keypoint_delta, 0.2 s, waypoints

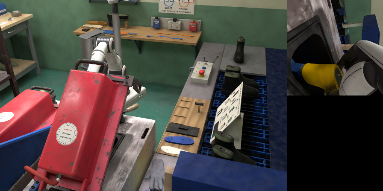R -259 991 1144, -22 75 -63, 95 2 -31, 26, tips 21 33 176, 22 95 178, 9 64 89, -15 61 80, -31 60 72. Base. Camera 1947, -2 52 85, 100 3 0

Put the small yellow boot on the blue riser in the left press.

R500499499514500496486500505t502525494i503475493m500500500r500500500l501500500 B500500500
